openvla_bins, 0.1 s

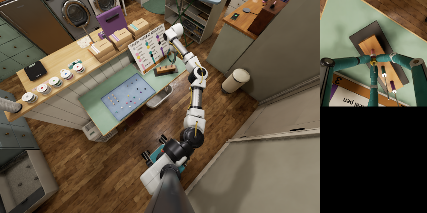R 117 -430 1050, 0 36 93, -74 63 -24, 12, tips 0 -12 199, 11 6 199, -10 7 199. Base. Camera 951, 0 -36 -93

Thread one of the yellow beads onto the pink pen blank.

128 128 128 128 128 128 20 128 128 128 128 128 128 127 129 128 128 128 128
